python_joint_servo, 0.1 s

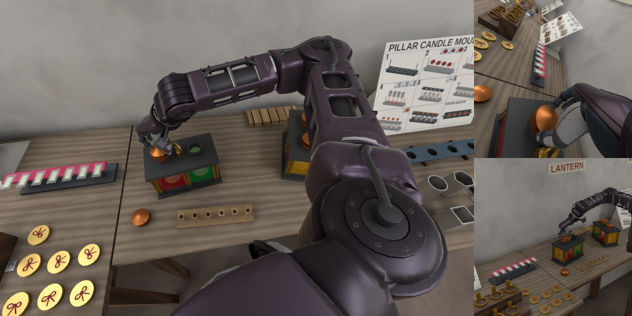R joints 85 53 -92 121 58 -58 46, 477 -103 161, 0 0 -100, 86 50 0, 26, tips 14 12 104, 15 62 105, 6 38 53, -9 36 47, -18 35 43. Torso joints 668. Base. Head -40 55. Camera 106 -49 578, 44 -37 -82, -64 -77 0
arm.servo_j([1.480, 0.929, -1.607, 2.117, 1.017, -1.020, 0.805])
arm.gripper.move(0.026)
arm.move_thumb(0.014, 0.012, 0.104)
arm.move_index(0.015, 0.062, 0.105)
arm.move_middle(0.006, 0.038, 0.053)
arm.move_ring(-0.009, 0.036, 0.047)
arm.move_little(-0.018, 0.035, 0.043)
torso.move(0.668)
base.move(0.000, 0.000, 0.000)
head.move(-0.699, 0.964)

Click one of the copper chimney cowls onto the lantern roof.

arm.servo_j([1.479, 0.930, -1.607, 2.117, 1.017, -1.020, 0.805])
arm.gripper.move(0.010)
arm.move_thumb(0.017, 0.042, 0.096)
arm.move_index(0.017, 0.032, 0.094)
